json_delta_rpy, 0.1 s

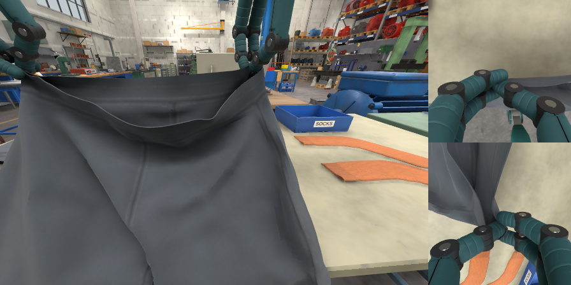R 461 -86 268, 28 1 -96, 92 27 28, 0, tips 0 -2 141, 12 5 144, -12 5 144. L 455 241 270, 26 0 -96, 0 -100 0, 0, tips 0 1 142, 12 1 143, -12 -5 146. Base. Head -4 27. Camera 199 -6 269, 89 -6 -45, -7 -100 0

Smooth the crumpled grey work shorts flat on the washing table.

{"right": {"position": {"x": 9.2, "y": -0.2, "z": -9.1}, "rotation": {"roll": -0.2, "pitch": -0.7, "yaw": 0.0}}, "left": {"position": {"x": 9.3, "y": -0.2, "z": -8.6}, "rotation": {"roll": 0.2, "pitch": -0.5, "yaw": 0.0}}}
